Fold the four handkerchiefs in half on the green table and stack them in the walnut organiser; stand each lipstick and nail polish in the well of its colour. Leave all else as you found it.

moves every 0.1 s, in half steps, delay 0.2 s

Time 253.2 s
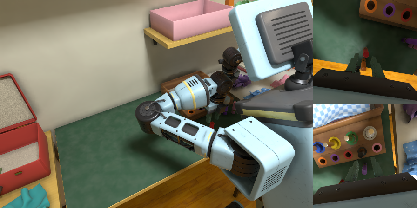C539 R581663470496600508589500545036e659603479 L554666422497600506590500544036e485624388

R538504465e529492500
R537508466
R534512469
R524512476
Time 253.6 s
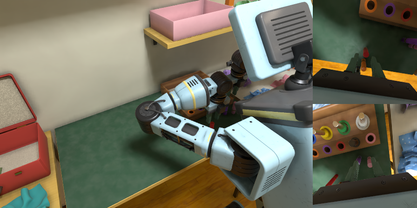C539 R589664462496600508589500545036e666601479 L554666422497600506590500544036e485624388

R514508484
R506504492
hold
hold
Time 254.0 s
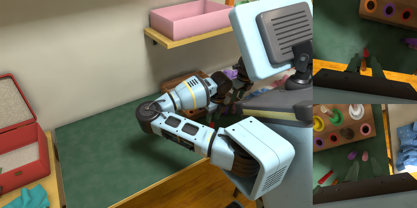C539 R593666458496600508589500545036e668602479 L554666422497600506590500544036e485624388

hold
R500504500501500498503
R499508502501500498495
R498516504
R498524504500502500500
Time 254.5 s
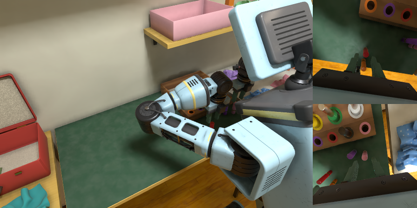C539 R593667458497600508590499545031e667602479 L554666422497600506590500544036e485624388

R497528503
R497528503
R498526504
R500526504
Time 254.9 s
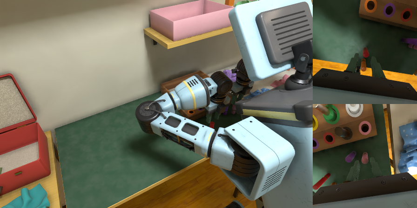C539 R593672459497600508590499544031e666605480 L554666422497600506590500544036e485624388

R499528502
R499526502
R499518502
R499512502
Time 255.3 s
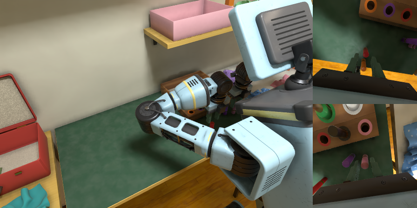C539 R593678459497600508590499544031e666609481 L554666422497600506590500544036e485624388

R500506500
hold
hold
R500500500500500500495
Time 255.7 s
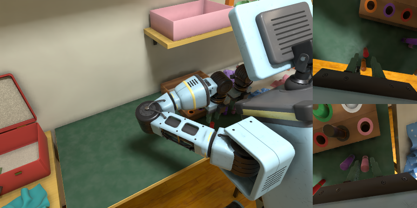C539 R593680459497600508590499544031e666610481 L554666422497600506590500544036e485624388

hold
hold
hold
R500500500500500500486
hold
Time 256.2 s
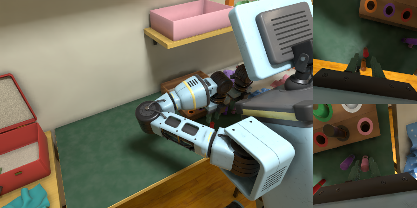C539 R593680459497600508590499544026e666610481 L554666422497600506590500544036e485624388

hold
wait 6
R500498500
R500496500
R500494500
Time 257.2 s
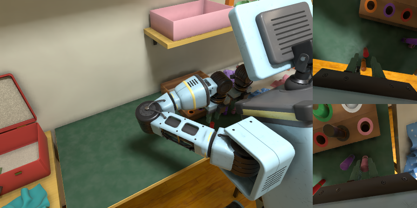C539 R593680459497600508590499544019e666610481 L554666422497600506590500544036e485624388

R500490500e503490499
R500482500499498502500e503486497
R500464504e509476495
R502452510500500500500
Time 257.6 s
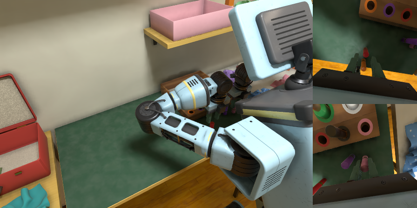C539 R593677459496600508590500544019e666608480 L554666422497600506590500544036e485624388

R502448519
R500452529
R498468543
R493482558
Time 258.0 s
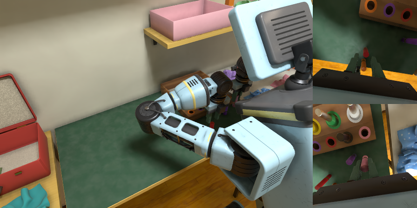C539 R593667463496600508590500544019e669603479 L554666422497600506590500544036e485624388

R487494562
R482502558
R480508548
R483512538
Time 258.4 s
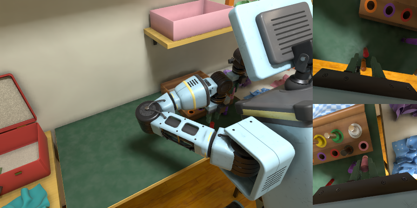C539 R590665476496600507590500544019e669604480 L554666422497600506590500544036e485624388

R488512527
R493508516e494498499
hold
R499500502
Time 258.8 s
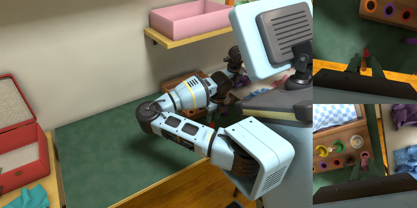C539 R588667482496600508590500544019e666606480 L554666422497600506590500544036e485624388

hold
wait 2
R501500498
hold
R499502497
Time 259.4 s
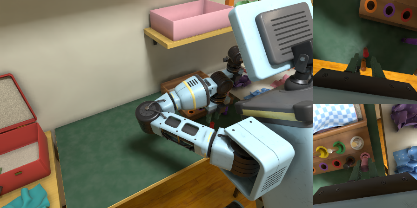C539 R588667482496600508590500544019e666605480 L554666422497600506590500544036e485624388

R498504499
R500504500
R500504500
R500506500
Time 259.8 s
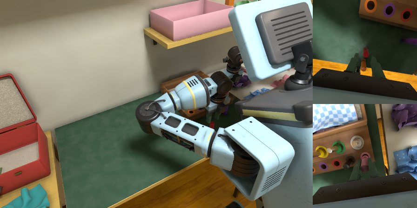C539 R587668482496600508590500544019e666606480 L554666422497600506590500544036e485624388

R500508500
R500508500
R500510500
R500510500
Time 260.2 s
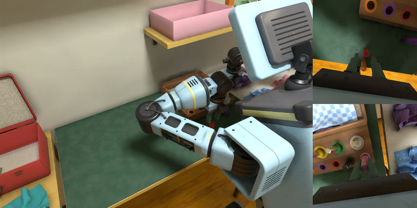C539 R588669482496600508590500544019e666606480 L554666422497600506590500544036e485624388

R500510500
R500510500
R500512500
R500512500
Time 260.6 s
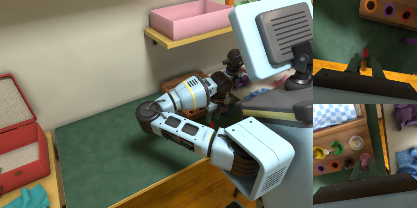C539 R588671482496600508590500544019e666607480 L554666422497600506590500544036e485624388

R500512500
R500510500
R500510500
R500512500
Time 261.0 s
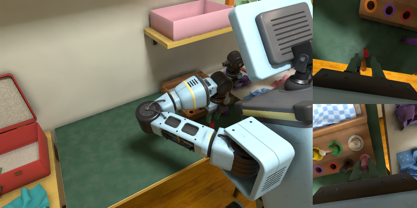C539 R588674482496600508590500544019e666609481 L554666422497600506590500544036e485624388

R500512500
R500512500
R500510500
R500500500
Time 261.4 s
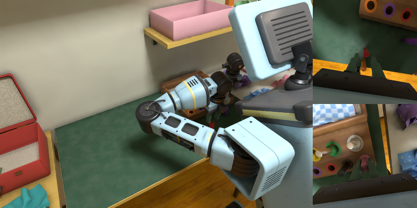C539 R588676482496600508590500544019e666610481 L554666422497600506590500544036e485624388

hold
hold
hold
hold
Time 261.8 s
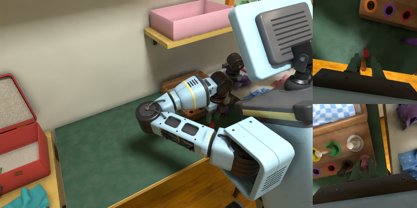C539 R588676482496600508590500544019e666610481 L554666422497600506590500544036e485625388

hold
R500500500500500500515
R500500500500500500503
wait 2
R500500500500500500509
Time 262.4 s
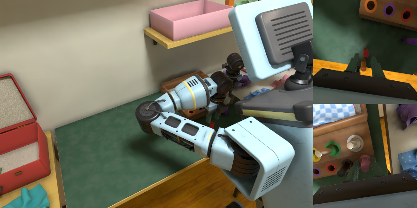C539 R588676482496600508590500544023e666610481 L554666422497600506590500544036e485624388

hold
hold
hold
R500500500500500500503
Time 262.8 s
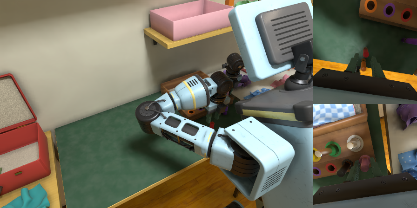C539 R588676482496600508590500544031e666610481 L554666422497600506590500544036e485624388

R500496500
R500490500
R501480498
R502470496
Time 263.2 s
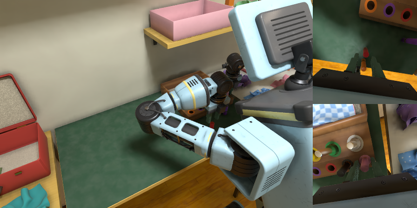C539 R588676482496600508590500544034e666610481 L554666422497600506590500544036e485624388

R502466496
R502468496
R501470498
R501472498
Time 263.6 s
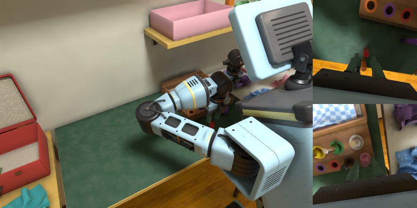C539 R588670481496600508590500544034e667607480 L554666422497600506590500544036e485624388

R501482498
hold
hold
hold
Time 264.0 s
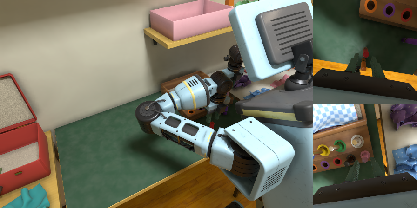C539 R588665481496600508590500544034e667605480 L554666422497600506590500544036e485624388

R507498499500500500505
R514494498500500500506 L502502501
R528490497498500499500 L504506502
R539486496498502499506 L504508502
R552480493498502499500 L503510503
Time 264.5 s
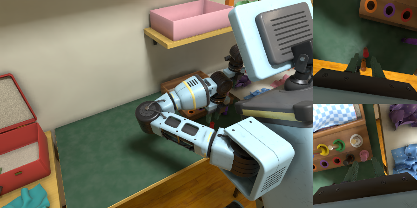C539 R590664481496600508590500544040e670605480 L554666422497600506590500544036e486625388

R561476491496500498510e557486491 L503514503
R567478489 L502516501
R567480489496500498514 L502516501
R568482487496500498500 L501518503
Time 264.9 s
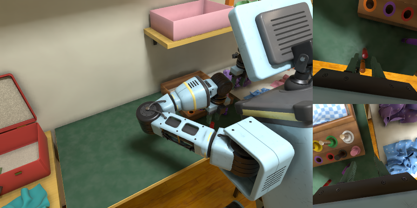C539 R602660479497600506590500544056e682603478 L554669423497600506590500544036e486627389

R568482487496500498514 L499520502
R568482487495500496500 L499520502
R568482487495500496514 L499520502
R566484486 L499522502
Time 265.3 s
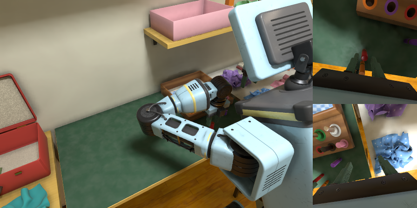C539 R617656476498600503590501544084e696603474 L554673423497600506590500544036e486629389

R567486484496500498510e562502471 L499522502
R559490485 L499518502
R548492487 L500516500
R532494493 L500512500
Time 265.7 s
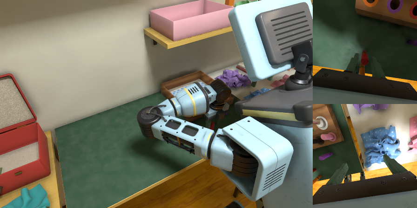C539 R631652473499600501590501544107e709604468 L554677423497600506590500544036e486632388

R520496496 L500508500
R508498497499500497500
R503500499
hold
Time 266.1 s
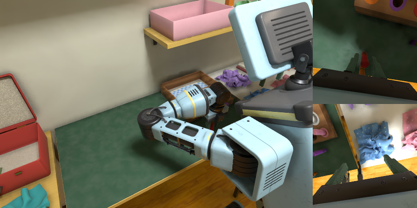C539 R637651471499600501590500544107e714606466 L554680423497600506590500544036e486633388

hold
L500500500500500500489
hold
hold
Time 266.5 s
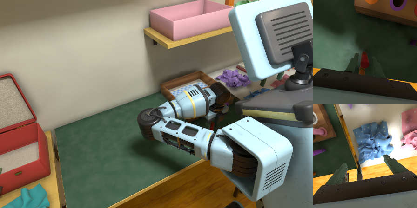C539 R637651471500600500590500544107e713606466 L554680423497600506590500544036e486633388

hold
L500500500500498500487
hold
hold
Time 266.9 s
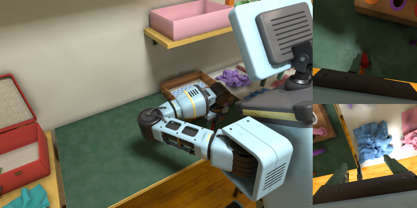C539 R637651471500600500590500544107e713606466 L554680423497600506590500544020e486633388

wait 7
L500498500499502502500
L500494500
L500488500
L499482502
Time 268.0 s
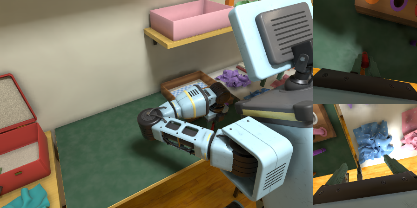C539 R637651471500600500590500544107e713606466 L554680423497600506590500544019e486633388

L501468507
L505456513
L507452523
L508458535
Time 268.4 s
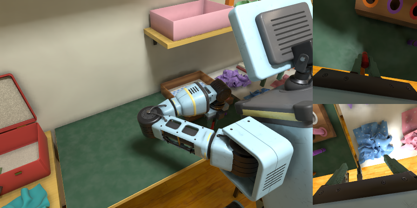C539 R637651471500600500590500544107e713606466 L554674424497600506590500544019e487629390

L512470545
L515480553
L516488560e525482531
L515490564e531488534
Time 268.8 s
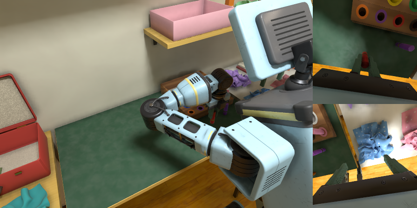C539 R637651471500600500590500544107e713605466 L557666432497600506590501544019e492625396

L516494567e534496535
L516496567e533496533
L514498566e534494531
L510500564e533496528
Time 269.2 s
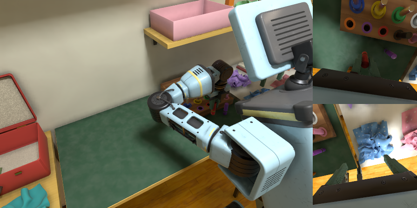C539 R637651471500600500590500544107e713605466 L560665446496600505590501544019e499623404

L507502561e530498525
L503504556e528498521
L498510548
L493512539
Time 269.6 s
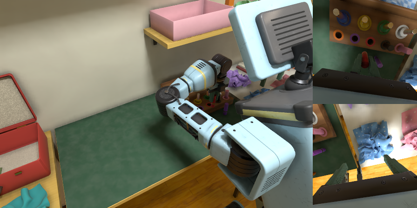C539 R637651471500600500590500544107e713606466 L562665460496600506590501544019e506622410

L495512526
L495508515
hold
hold
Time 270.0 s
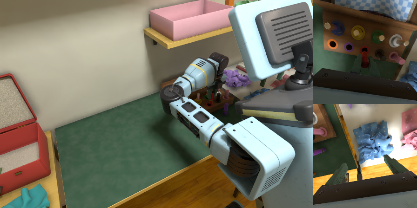C539 R637651471500600500590500544107e713605466 L561667467496600506590501544019e508623411

hold
hold
L497500501
L497502503
L497502501501500498500
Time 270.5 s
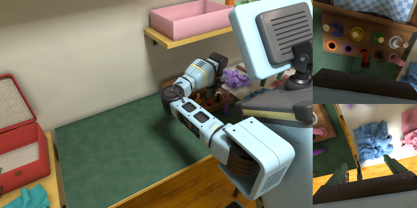C539 R637651471500600500590500544107e713605466 L561667468496600506590501544019e508623411

L498504499
hold
L499504502
L499506502
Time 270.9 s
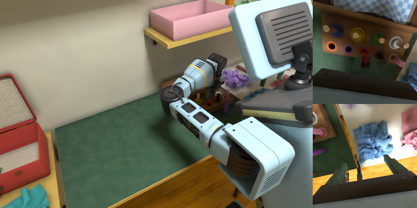C539 R637651471500600500590500544107e713605466 L560668468497600507590500544019e508624411

L500508500
L500508500
L500510500
L500510500
